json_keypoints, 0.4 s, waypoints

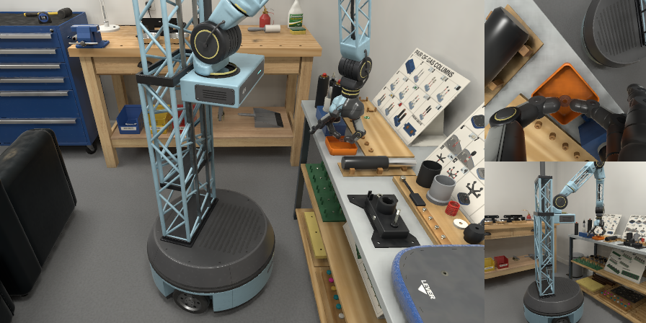R 521 76 804, 1 0 -100, -89 45 -1, 15, tips 0 -20 158, 30 114 166, 0 18 160, -30 113 166. Base. Camera 493 -1124 1450, -24 80 -55, 96 29 1
{"arm": {"points": [520.7, 76.0, 924.2, 536.9, 68.1, 804.3, 506.0, 83.5, 804.1], "thumb": [0.0, -20.3, 158.0], "index": [30.3, 113.5, 165.9], "middle": [0.0, 17.6, 160.1], "ring": [-30.3, 113.4, 166.2]}, "base": [0.0, 0.0, 0.000]}

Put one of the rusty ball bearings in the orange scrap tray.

{"arm": {"points": [518.0, 77.2, 894.3, 527.7, 72.4, 774.4, 509.8, 81.4, 774.3], "thumb": [0.0, -18.9, 157.3], "index": [30.3, 113.6, 166.0], "middle": [0.0, 15.4, 159.1]}}
